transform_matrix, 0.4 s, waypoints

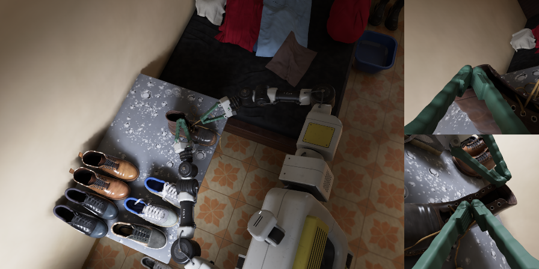R 637 -448 150, 67 71 -22, 51 -23 83, 0. L 729 -382 192, 52 -85 4, -59 -40 -71, 0. Camera 352 135 1540, 17 -34 -93, -93 -38 -4
right matrix: -0.541 0.509 0.670 0.637 0.666 -0.228 0.711 -0.448 0.514 0.830 -0.216 0.150; gripper: 0.000
left matrix: -0.618 -0.587 0.523 0.729 -0.343 -0.397 -0.851 -0.382 0.707 -0.706 0.045 0.192; gripper: 0.000

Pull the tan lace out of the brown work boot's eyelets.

right matrix: -0.498 0.529 0.687 0.608 0.633 -0.320 0.705 -0.481 0.593 0.786 -0.176 0.184; gripper: 0.002
left matrix: -0.614 -0.586 0.528 0.732 -0.354 -0.394 -0.848 -0.380 0.705 -0.708 0.034 0.184
